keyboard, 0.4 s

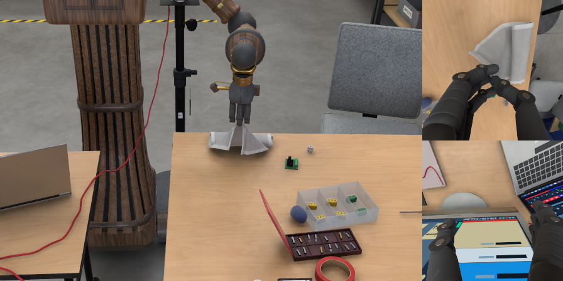R -781 850 1191, 0 100 0, 100 0 7, 126, tips 0 -75 145, 23 74 147, 0 74 147, -23 74 147. L 116 916 1489, 2 99 12, 15 -12 98, 0, tips 0 4 144, 23 1 144, 0 -11 149, -23 2 144. Camera 1085, 1 56 83, 100 -3 0

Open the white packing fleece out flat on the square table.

L> a2 r27 s4 k1
